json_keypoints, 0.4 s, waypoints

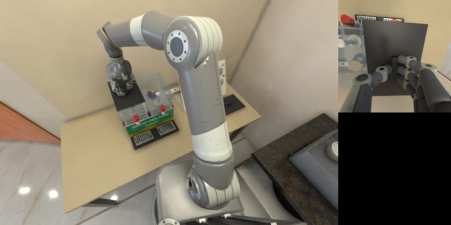R 588 311 364, -1 7 -100, -30 95 7, 10, tips 0 -18 175, 30 15 178, 0 16 177, -30 15 178. Base. Camera 11 147 921, 56 -8 -82, -15 -99 0
{"arm": {"points": [589.8, 302.2, 484.1, 592.8, 296.7, 363.3, 583.9, 325.4, 365.5], "thumb": [0.0, -17.9, 175.5], "index": [30.3, 15.4, 178.0], "middle": [0.0, 15.7, 177.4], "ring": [-30.3, 15.4, 177.6]}, "base": [0.0, 0.0, 0.000]}

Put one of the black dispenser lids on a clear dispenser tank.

{"arm": {"points": [586.7, 297.1, 469.7, 588.7, 299.6, 349.3, 582.8, 318.6, 351.2], "thumb": [0.0, 3.3, 165.5], "index": [30.3, 1.6, 172.8], "middle": [0.0, 4.5, 173.0], "ring": [-30.3, 1.6, 171.9]}}
